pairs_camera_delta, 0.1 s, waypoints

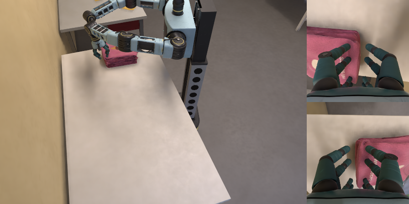R -387 -420 1566, 13 59 79, 95 -31 8, 34, tips 18 -25 131, 19 25 131, -19 25 131, -19 -25 131. L -351 -328 1492, 13 59 80, -95 31 -8, 33, tips 19 25 131, 19 -25 131, -19 -25 131, -19 25 131. Base. Camera 1057, 0 -62 -78

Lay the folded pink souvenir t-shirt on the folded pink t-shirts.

R: position x=-7 y=+1 z=-1 rotation rx=-0.5 ry=-1.5 rz=+1.2 grip=+3 thumb thumb_x=+0 thumb_y=-1 thumb_z=+0 index index_x=+0 index_y=+1 index_z=+0 middle middle_x=+0 middle_y=+1 middle_z=+0 ring ring_x=+0 ring_y=-1 ring_z=+0 | L: position x=-7 y=+1 z=-2 rotation rx=-0.5 ry=-1.1 rz=+0.9 grip=+3 thumb thumb_x=+0 thumb_y=+1 thumb_z=+0 index index_x=+0 index_y=-2 index_z=+0 middle middle_x=+0 middle_y=-2 middle_z=+0 ring ring_x=+0 ring_y=+2 ring_z=+0 | base forward=+0 left=-1 turn_left=+0.0
